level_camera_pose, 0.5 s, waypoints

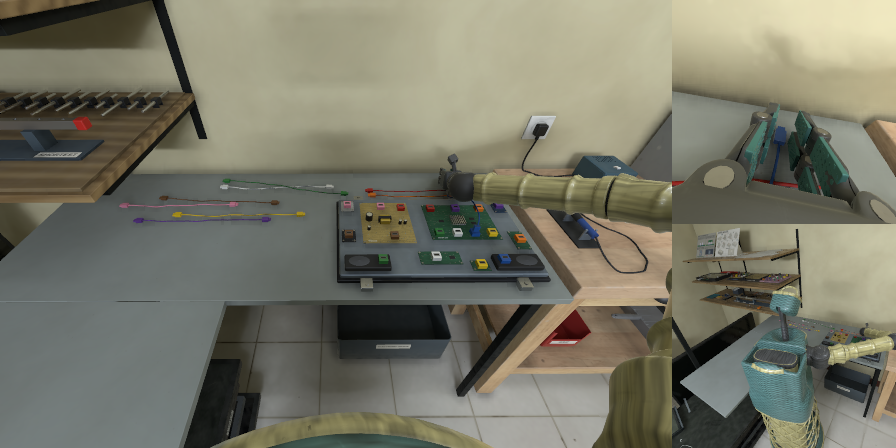R 400 590 904, 13 42 90, 99 0 -15, 24. Base. Head -12 42. Camera 1486, 0 67 74, 100 0 0
R600647476513542590599500485024 B500500500 E500500

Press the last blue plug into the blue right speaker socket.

R600650478
